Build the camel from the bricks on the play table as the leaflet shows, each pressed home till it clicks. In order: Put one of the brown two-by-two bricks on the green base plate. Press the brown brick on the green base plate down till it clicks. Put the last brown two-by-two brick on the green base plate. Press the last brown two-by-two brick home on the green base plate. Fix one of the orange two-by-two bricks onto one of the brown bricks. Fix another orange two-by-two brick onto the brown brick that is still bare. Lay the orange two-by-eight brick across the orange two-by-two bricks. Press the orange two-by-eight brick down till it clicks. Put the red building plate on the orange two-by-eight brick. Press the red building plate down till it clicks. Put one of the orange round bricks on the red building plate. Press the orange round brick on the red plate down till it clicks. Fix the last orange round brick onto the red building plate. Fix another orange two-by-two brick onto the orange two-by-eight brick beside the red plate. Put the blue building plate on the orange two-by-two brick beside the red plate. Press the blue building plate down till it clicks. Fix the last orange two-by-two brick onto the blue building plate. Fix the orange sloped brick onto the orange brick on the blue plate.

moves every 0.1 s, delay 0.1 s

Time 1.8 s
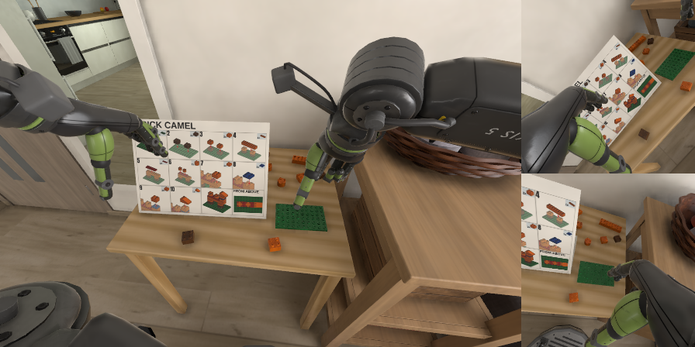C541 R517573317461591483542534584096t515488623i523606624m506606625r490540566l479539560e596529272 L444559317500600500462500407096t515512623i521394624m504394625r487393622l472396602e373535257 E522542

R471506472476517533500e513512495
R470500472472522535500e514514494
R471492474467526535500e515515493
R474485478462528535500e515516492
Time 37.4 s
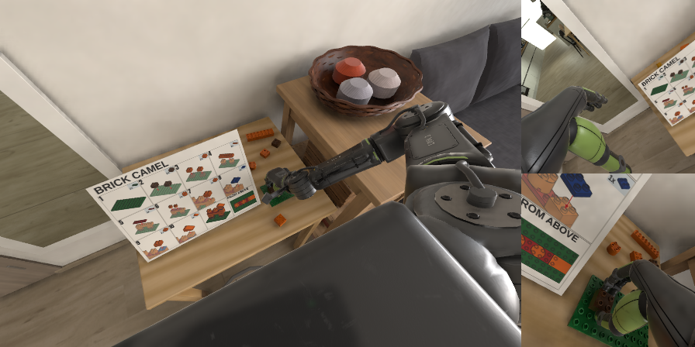C558 R510676341498600501454499589026t516526624i524567625m507567625r490543556l478542551e582580325 L396554250500600500544500410096t515512623i521394624m504394625r487393622l472396602e393530158 E474558

hold
hold
hold
R501504499
R501506499
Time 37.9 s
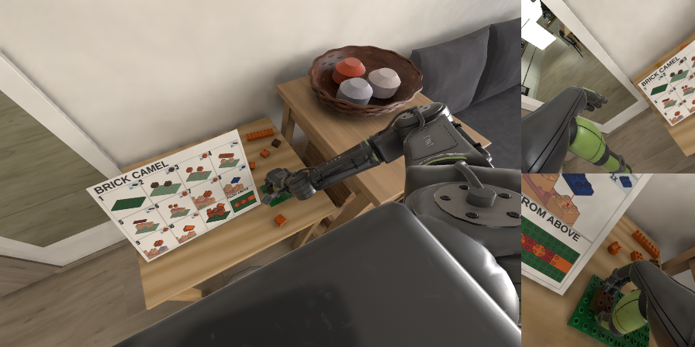C558 R510676341498600501454498589026t516526624i524566625m507567625r490543556l478542551e582580325 L396554251500600500544500410096t515512623i521394624m504394625r487393622l472396602e393530158 E474558

R501507499500500500500
R501509499
R501511500
R501513500t502524492i498489497
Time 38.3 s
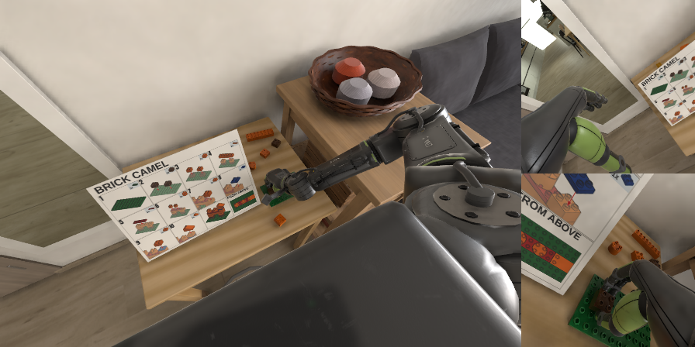C557 R510677342498600501454498589026t515525624i524566625m506566625r490543556l478542551e581581326 L396554251500600500544500410096t515512623i521394624m504394625r487393622l472396602e393530158 E474558

hold
hold
hold
R502506500t501513498i500495499m500495499
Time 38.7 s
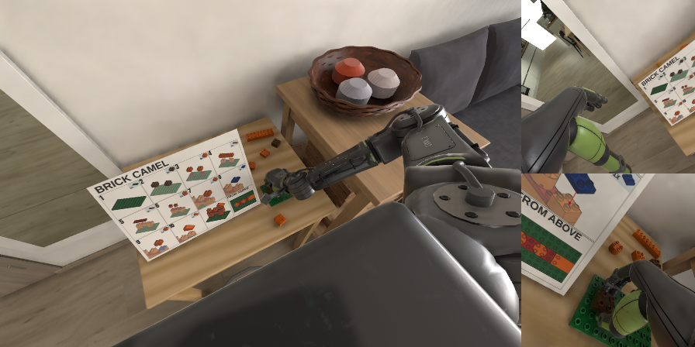C557 R510677342498600501454499589026t514525623i523566625m506566624r490543556l478542551e581581326 L396554251500600500544500410096t515512623i521394624m504394625r487393622l472396602e393530159 E474558

R503500499t500501500i500501500m500500501
R502499499t500498500i500502500m500502500
Rt500496500i500504500m500504500
R501497500t500490500i500511500m500511499r500499502l500499501
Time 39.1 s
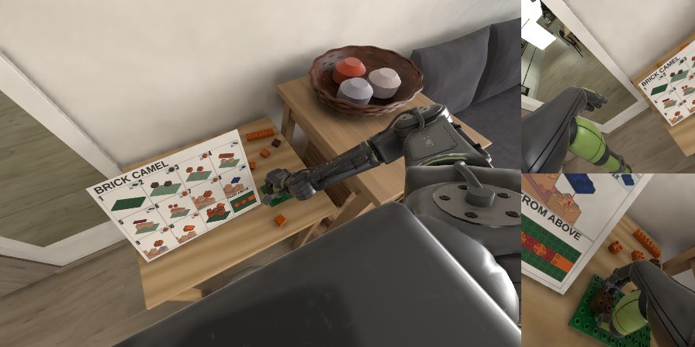C558 R510677341498600500454499589030t515523624i523568625m506568625r490543556l478542551e582581325 L396554250500600500544500410096t515512623i521394624m504394625r487393622l472396602e393530157 E474558

R501493500t500488500i500511500m500512500r500500504l501498505
R500489500t500492500m500508500r500499504l500499504
R500487500501500501500t500498500r500497504l500499503
R501488500505500503500r500498504l500499504
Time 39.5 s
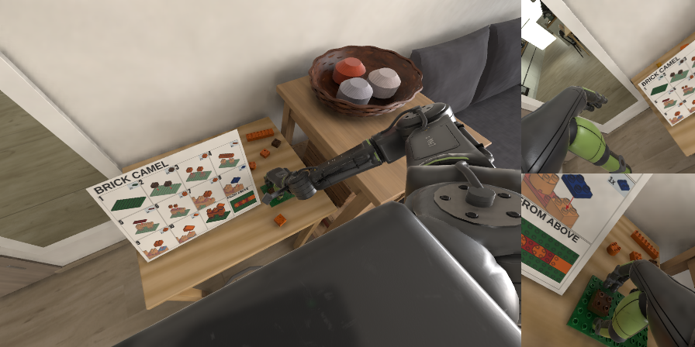C558 R510674341498600501454498589052t515513624i523579625m506580625r490542560l478540554e583579325 L396554251500600500544500410096t515512623i521394624m504394625r487393622l472396602e393530158 E474558

R502490498509501506500r500499505l501499504e509502493
R503491496511501508500r500501503e509504492
R503491496511500508500r500500502l501500502e510506490
R502492497511500508500e509508490
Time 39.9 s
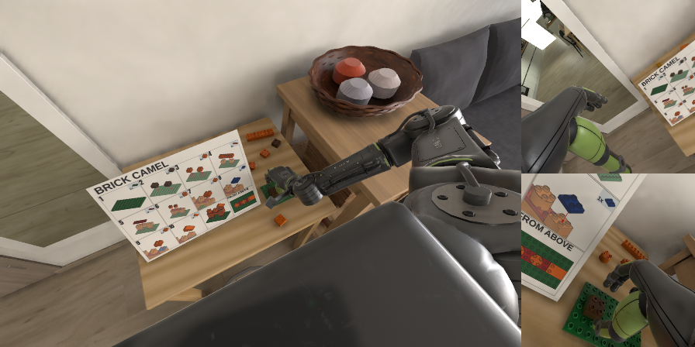C558 R511669341489598515456482588052t515513624i523580625m506580625r490540565l479539559e588580321 L396554251500600500544500410096t515512623i521394624m504394625r487393622l472396602e393530158 E474558

R502492498511501508500e506508491
R501495499
R500498499502500501500
hold
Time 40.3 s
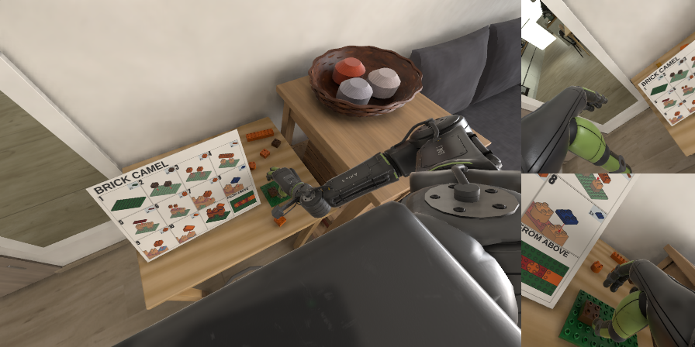C558 R511666340481595526458468585052t515513624i523580625m506580625r490540566l479539560e589582319 L396554251500600500544500410096t515512623i521394624m504394625r487393622l472396602e393530158 E474558

hold
Rt501500501i501501500
Rt516508501i501511500m500505502r500500501
Rt542529493i502530496m500523502r500500517l500499504
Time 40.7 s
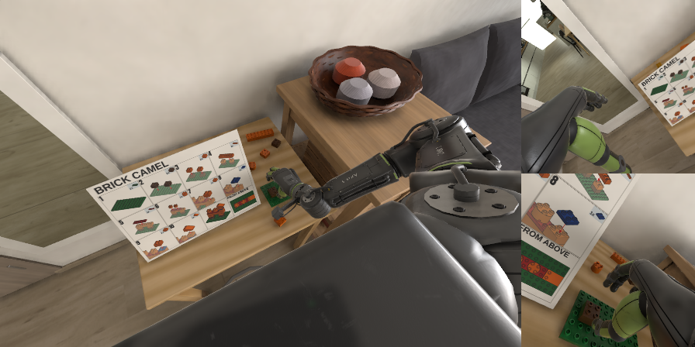C558 R511666340481595526458468585052t519515625i524583625m506581625r490540566l479539560e589582319 L396554251500600500544500410096t515512623i521394624m504394625r487393622l472396602e393530158 E474558

Rt552551477i502551481m499546496r497527548l496508529
Rt535566461i502547475m498559481r492579546l488542544
Rt503563455i501526483m498547476r493597514l479576523
Rt485541471i500510492r496574483l484569499
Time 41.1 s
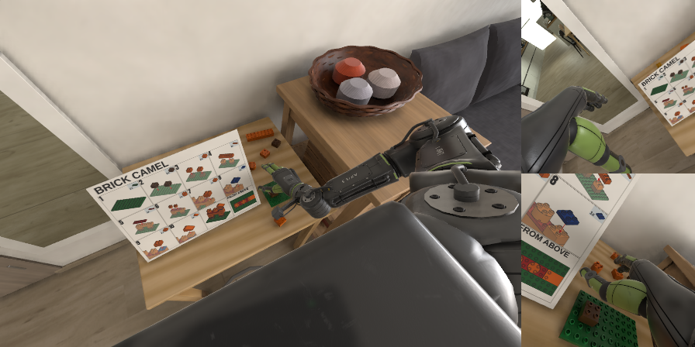C558 R511666340481595526458468585048t574574595i526635605m505637616r484591622l469561602e589582319 L396554251500600500544500410096t515512623i521394624m504394625r487393622l472396602e393530158 E474558

Rt491516488i500505495m500504496r500523488l494535488
Rt497500501i497493506m500492507r501504497l499509494
Rt498486510i491464524m499452521r501479512l500496503
Rt488473513i491432525m500410502r504430509l506466512
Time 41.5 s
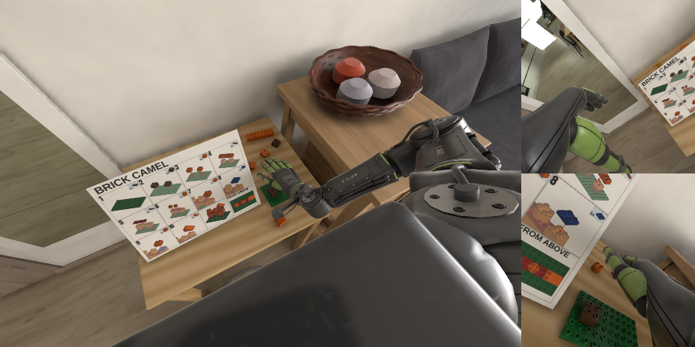C558 R511666340481595526458468585019t560597580i522627613m504634617r483632608l459614593e589582319 L396554251500600500544500410096t515512623i521394624m504394625r487393622l472396602e393530158 E474558

Rt476461508i495426513m501411467r506408475l515431496
Rt467460495i499450502m502446453r506432450l516434466
Rt476472492i501477497r503475455l505462458
Rt486483496i500494499m501497490r501497481l505491475
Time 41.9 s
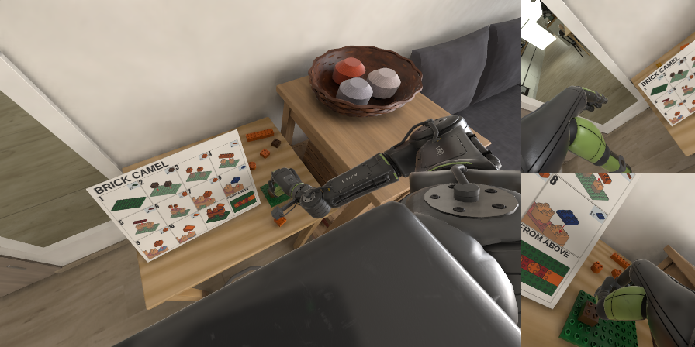C558 R511666340481595526458468585000t529551584i517555627m506544580r490540572l474538570e589582319 L396554251500600500544500410096t515512623i521394624m504394625r487393622l472396602e393530158 E474558

Rt493494498i500496499m501499494r500500494l504500494
R501500500t497498499i500496499r500500498l502501496
R501505500500500501500t498499498i500496499m500500497l501501496
R501510500
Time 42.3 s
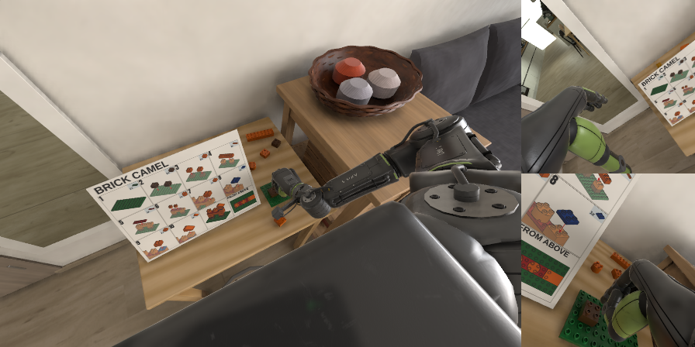C558 R511667340481594526458468585000t522545581i517550625m507543575r490540566l478539560e589583319 L396554251500600500544500410096t515512623i521394624m504394625r487393622l472396602e393530158 E474558

R501511500
R501511500
R500510499
R500510500
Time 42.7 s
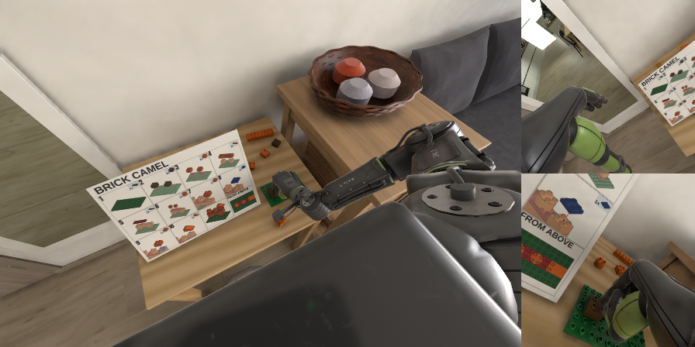C558 R511673340480594526458468585000t521545580i517549625m506543575r490540566l478539560e588586318 L396554251500600500544500410096t515512623i521394624m504394625r487393622l472396602e393530158 E474558

R500511500
R501514498
R501515498
hold
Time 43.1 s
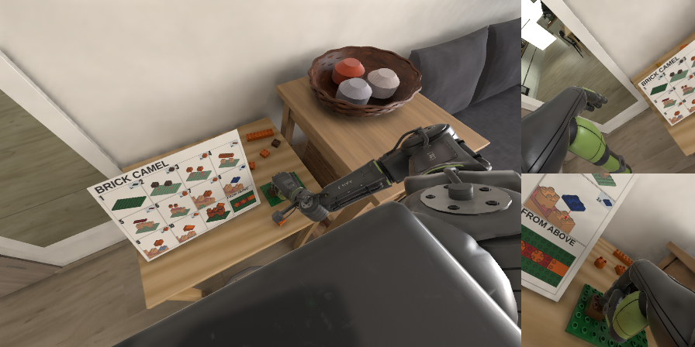C557 R511673342480594529459465584000t521545580i517548625m506543575r490540566l478539560e587587319 L396554251500600501544501410096t515512623i521394624m504394625r487393622l472396602e393530159 E474558

hold
R501507499
R501500499
R500494501e501494503
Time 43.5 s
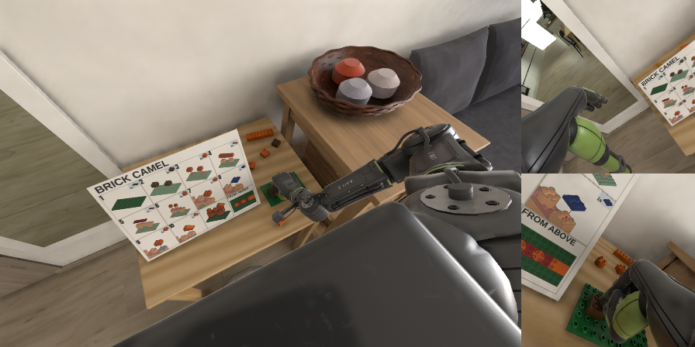C557 R511673341480594527458467585000t521545580i517549625m506543575r490540566l478539560e587587318 L396554251500600500544500410096t515512623i521394624m504394625r487393622l472396602e393530159 E474558

R500487501e503491503
R501480500e507488501
R501477499e509487500
R500484499
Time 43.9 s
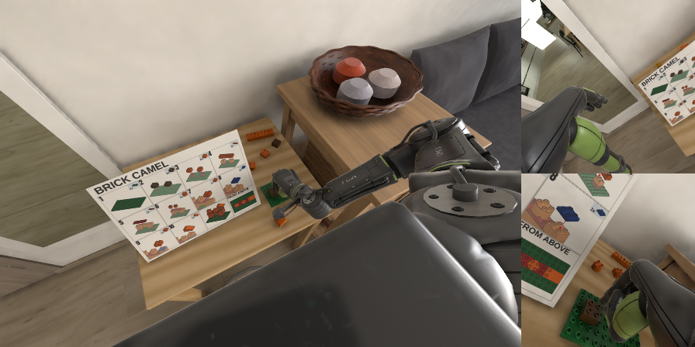C558 R511666340480594526458468585000t521545580i517549625m506543575r490540566l478539560e590582319 L396554251500600500544500410096t515512623i521394624m504394625r487393622l472396602e393530158 E474558

R500494500
hold
hold
hold
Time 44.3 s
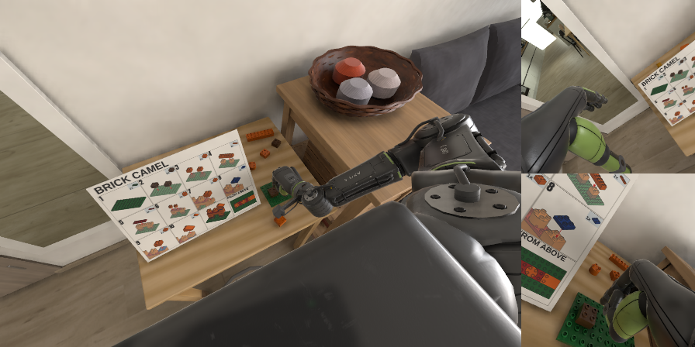C558 R511664340480594526458468585000t521545580i517549625m506543575r490540566l478539560e591581318 L396554250500600500544500410096t515512623i521394624m504394625r487393622l472396602e393530157 E474558

Rt500500508i499508502m500500504
Rt498491529i500526504m499505522
Rt496467542i502544502m498528543
Rt495449533i504544498m499552543l501500500
Rt497455514i506532495m500554525
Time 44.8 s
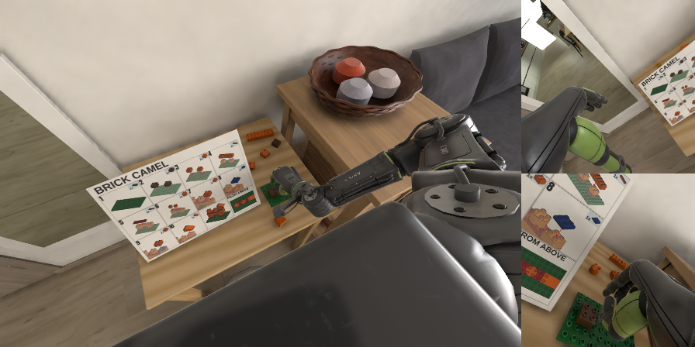C558 R511664340480594526458468585030t518526618i517583629m504558611r490540566l478539560e591581319 L396554251500600500544500410096t515512623i521394624m504394625r487393622l472396602e393530158 E474558

Rt498473499i505515496m502536506
Rm502516500
hold
hold
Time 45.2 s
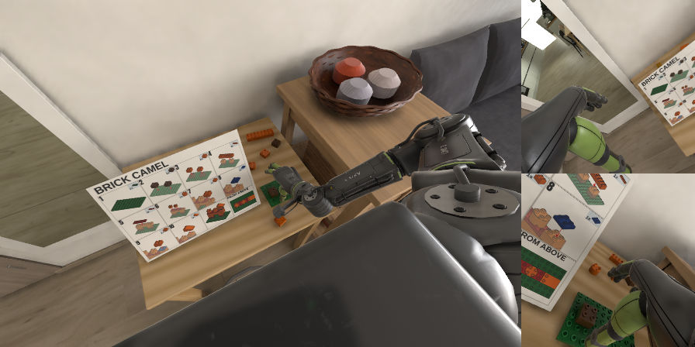C558 R511664340480594526458468585096t515489623i523605624m506605625r490540566l479539560e591581319 L396554251500600500544500410096t515512623i521394624m504394625r487393622l472396602e393530158 E474558

Rt500499500
hold
R500499502t500508502i500494502m500495500
R501499514499497497500t500514502i500483502m500488500
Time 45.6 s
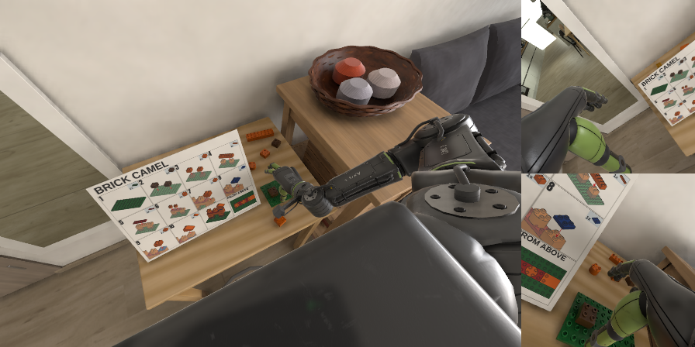C558 R511664340480594526458468585096t515488623i523605624m507606625r490540566l479539560e591581319 L396554251500600500544500410096t515512623i521394624m504394625r487393622l472396602e393530158 E474558

R501498530498493493500t500514501m500488500
R501497542498490490500t500511500i500490500m500488500
R502497548498489488500t500509499i500491499m500488500e491479515
R502496550498489487500t500510500i500492500m500488500e486478518
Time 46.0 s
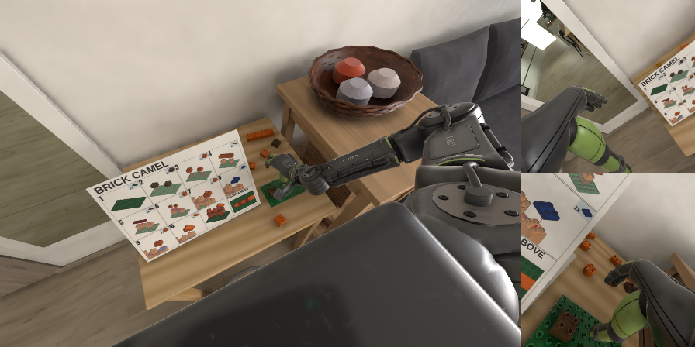C558 R512664357491597521443477579067t515506625i523586626m506589625r490540566l479539560e589574323 L396554251500600500544500410096t515512623i521394624m504394625r487393622l472396602e393530158 E474558

R501496550499490487500t500509500i500497500m500496500r500500499e481480519
R502497549500490488500t500503500i500498500m500497500r499500500e477481519
R503497550500490489500t500509499i500495499m500495499r500500499l500500499e471480520
R503498550501490489500t501523496i499486498m500487497r500500497l500500498e468483518
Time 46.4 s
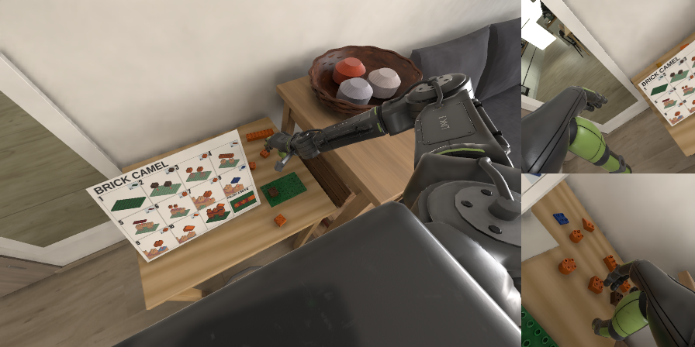C558 R514663379506598520428490569051t515514624i523580625m506581625r490540566l479539559e578565332 L396554250500600500544500410096t515512623i521394624m504394625r487393622l472396602e393530157 E474558

R503499548502490490500t500499500i501500500m500499500r500500501l501500500e464489517
R504503544502491491500l500500501e462493514
R504507539503492493500i501507501r500500502
R502511526502494496500
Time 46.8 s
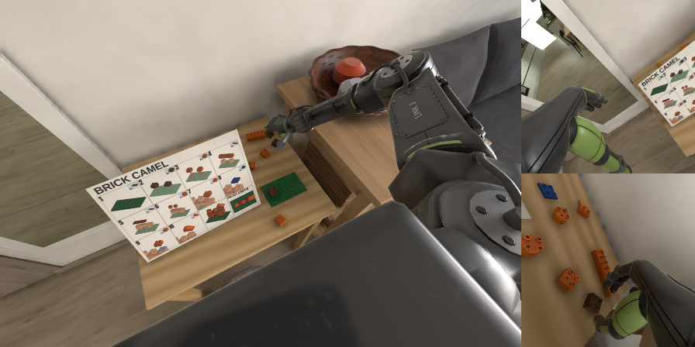C558 R515664399515596524418498558049t515515624i524580625m506580625r490540566l478539559e562563337 L396554250500600500544500410096t515512623i521394624m504394625r487393622l472396602e393530157 E474558

R502517512501497497500
R501511504501499499500l501500500
R501504500
hold
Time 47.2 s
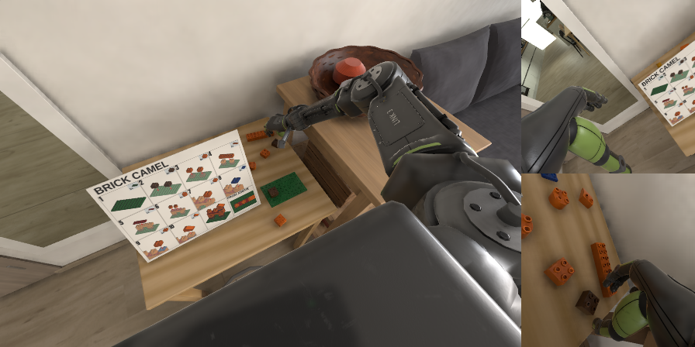C558 R516669403517595525417500555051t515514624i524580626m506580625r490540566l479539560e558567337 L397554250500600500544500410096t515512623i521394624m504394625r487393622l472396602e393530157 E474558

hold
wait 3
R501498499
hold
hold
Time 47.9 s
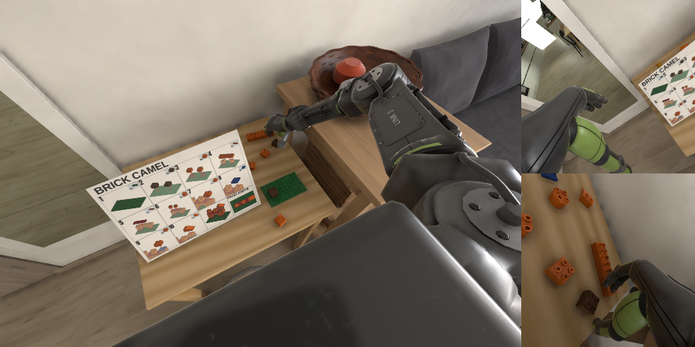C558 R516669403517595526417500555052t515514624i524580626m506580625r490540566l479539560e558567337 L396554250500600500544500410096t515512623i521394624m504394625r487393622l472396602e393530157 E474558

hold
R499509499t500505500i500495500m500495500
R499518499
R499519499500501499500t500505500i500495500m500495500
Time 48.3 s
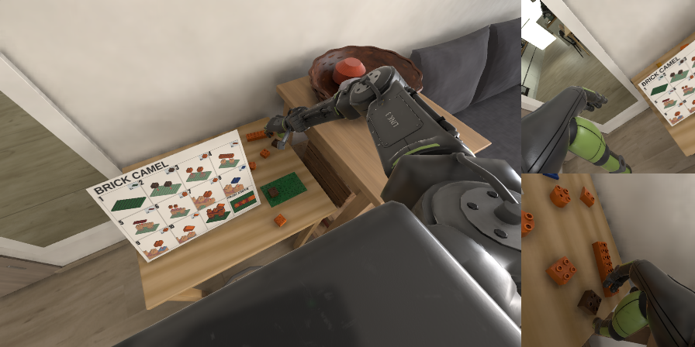C558 R515673403517595525417500555045t515517624i524577626m506576625r490540566l479539560e556572337 L396554250500600500544500410096t515512623i521394624m504394625r487393622l472396602e393530157 E474558

R500515500t500504500i500494500m500495500
R500508499t500504500i500494500m500495500
Rt500504500i500494500m500495500
Rt500504500i500494500m500495500
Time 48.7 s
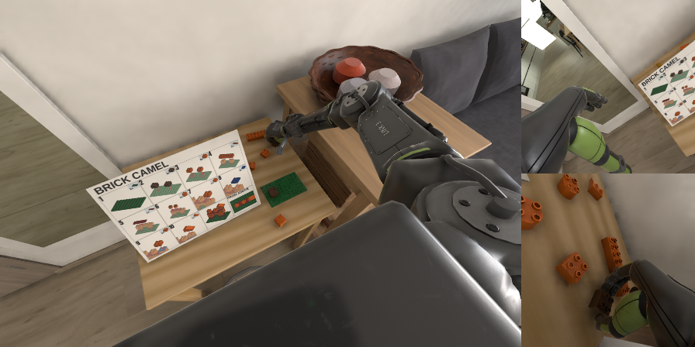C558 R515678403518595525417501556033t515521624i524570626m506570625r490540566l479539560e554576336 L396554250500600500544500410096t515512623i521394624m504394625r487393622l472396602e393530157 E474558

Rt500504500i500494500m500495500
R501499500t500504500i500494500m500495500
Rt500501500i500498500m499500500
Rt501510498i499495499m500497499r500500499l500500499
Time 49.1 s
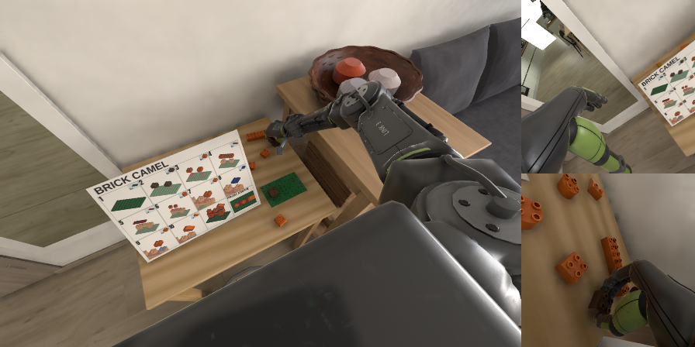C558 R515678403518595525417501556029t515522625i524566626m506566625r490540566l479539560e554576336 L396554250500600500544500410096t515512623i521394624m504394625r487393622l472396602e393530157 E474558

R501498499t502520495i498491497m500493497r500500497l500500497
R500494499t502526492i498488496m500489496l501500497
R500489500i498487496r500500497
R501483500t502525492i498486495m499488495r500500497l501501497
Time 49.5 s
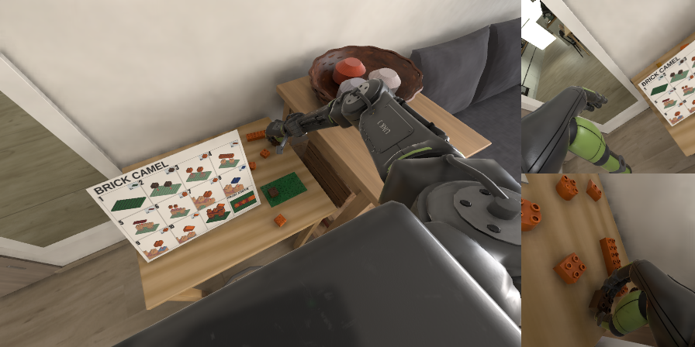C558 R515676403518595525417501556026t515525624i524565626m507566625r490540563l479539557e555573336 L396554250500600500544500410096t515512623i521394624m504394625r487393622l472396602e393530157 E474558

R501480500
R501486499m499488496r500500497l500500498
Rr500501497l500500498
hold
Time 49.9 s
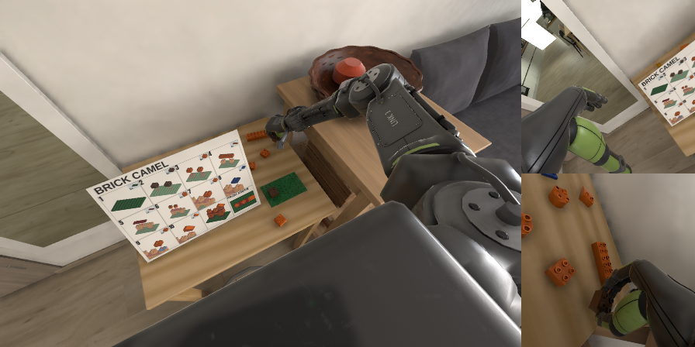C558 R515670403518595526417500556026t515525624i524565625m506566625r490540560l479540554e557568338 L396554250500600500544500410096t515512623i521394624m504394625r487393622l472396602e393530157 E474558

hold
R504498484500504500500t503525492r500501498l500501498
R508497467501509500500
R511496456501512500500
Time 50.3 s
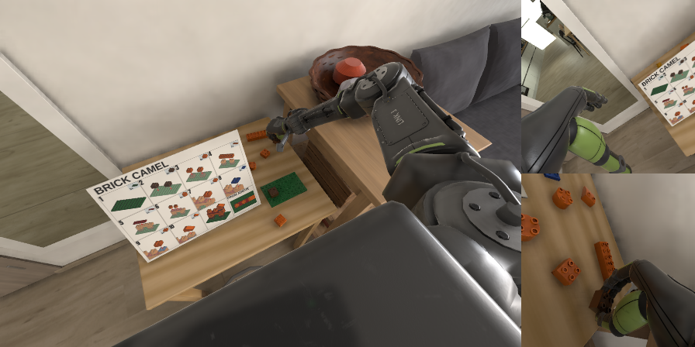C558 R517670398519595525420501560026t515525624i523565625m506566625r490541557l479540552e560567337 L397554250500600500544500410096t515512623i521394624m504394625r487393622l472396602e394530157 E474558

R511496451500514500500r499501499l500501499
R511495449500515500500
R511496449500514500500
R511496450500514500500
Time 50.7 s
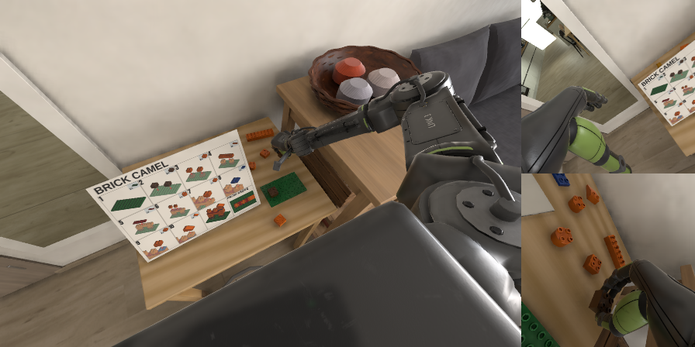C558 R522668374524595520436500577026t515525624i523565625m506566625r490542556l478542551e578569331 L396554250500600500544500410096t515512623i521394624m504394625r487393622l472396602e393530158 E474558

R511497450500515500500
R510500452500514499500
R509504457500512499500e502510496
R506512472500508500500e495511499
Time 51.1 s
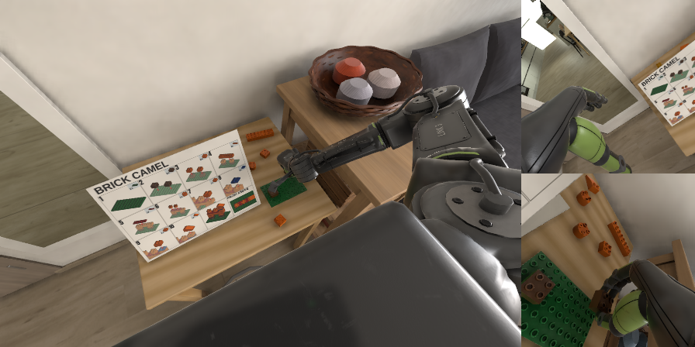C558 R526668354528595516453499589026t515525624i523565625m506566625r490542556l478542551e583573327 L396554251500600500544500410096t515512623i521394624m504394625r487393622l472396602e393530158 E474558

R503517485500504500500
R501513494
hold
hold
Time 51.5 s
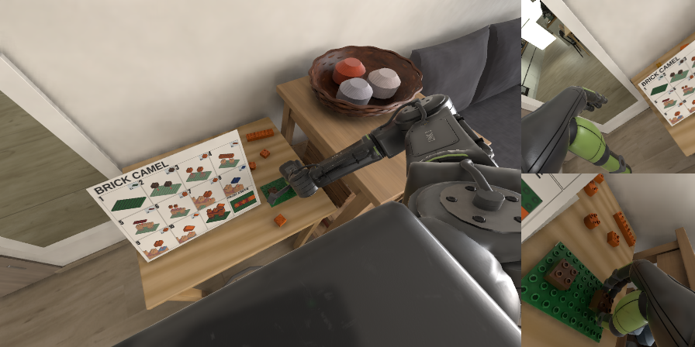C558 R527673350529595515457499590026t515525624i523565625m506566625r490542556l478542551e581577327 L396554250500600500544500410096t515512623i521394624m504394625r487393622l472396602e393530157 E474558

hold
R500502500500500499500
R500505500
R500505500500500499500
R501503500
